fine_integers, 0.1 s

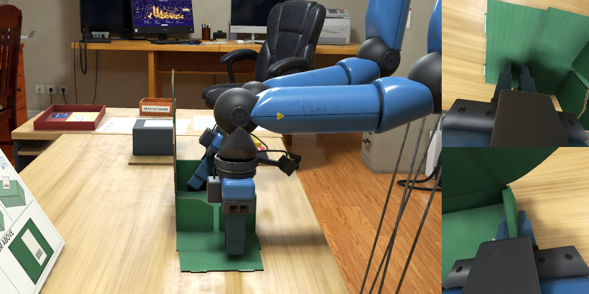R 526 -107 26, 56 1 -83, 1 -100 0, 14. L 465 216 24, 0 -1 -100, 3 -100 1, 16. Base. Camera 542 1072 421, -6 -96 -26, -100 5 2
52609,-10687,2597,-29983,-223,-9228,1366,46533,21595,2433,31352,540,-17,1598,0,0,0

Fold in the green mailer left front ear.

52559,-10742,1775,-29907,-222,-9429,1124,47836,26050,2408,31412,541,-51,1598,-4,0,0
